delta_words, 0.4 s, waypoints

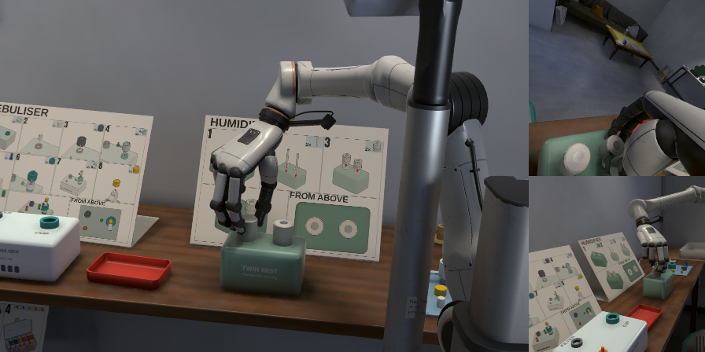R -9 553 1415, 2 100 0, -77 1 -64, 30, tips 21 39 176, 34 90 178, 8 90 177, -14 57 88, -30 57 79. Camera 688, 1 31 95, 100 -5 0

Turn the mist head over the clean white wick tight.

R left 1 near 1 tipaway 1 cw 38 close 15t504540486i496480493m500482492r499501495l500501496
